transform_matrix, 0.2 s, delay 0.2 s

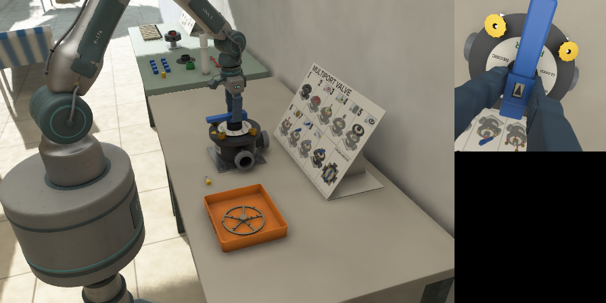R 502 234 153, 0 0 -100, -13 99 0, 29. Base. Camera 311 -936 749, 12 84 -53, 98 -17 -5
matrix: -0.991 -0.134 -0.004 0.502 -0.134 0.991 -0.001 0.234 0.004 -0.001 -1.000 0.153; gripper: 0.029
base: 0.000 0.000 0.000

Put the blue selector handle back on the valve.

matrix: -0.991 -0.135 -0.006 0.504 -0.135 0.991 -0.004 0.231 0.006 -0.004 -1.000 0.150; gripper: 0.000
